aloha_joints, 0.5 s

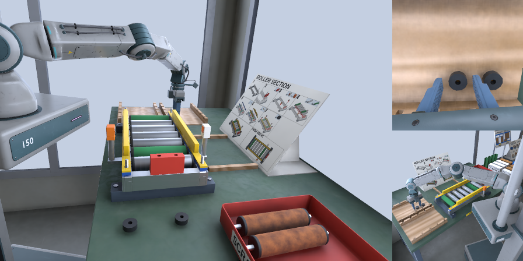R joints -44 82 51 46 -55 69 -125, 401 611 24, 0 1 -100, 42 -91 -1, 47. Torso joints 572. Base. Camera 601 -544 367, -7 94 -34, 99 11 9
[-0.763, 1.424, 0.889, 0.802, -0.953, 1.211, -2.175, 0.42, 0.572, 0.000, 0.000, 0.000]

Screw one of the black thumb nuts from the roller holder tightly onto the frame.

[-0.756, 1.448, 0.923, 0.798, -0.996, 1.213, -2.165, 0.42, 0.571, 0.000, 0.000, 0.000]
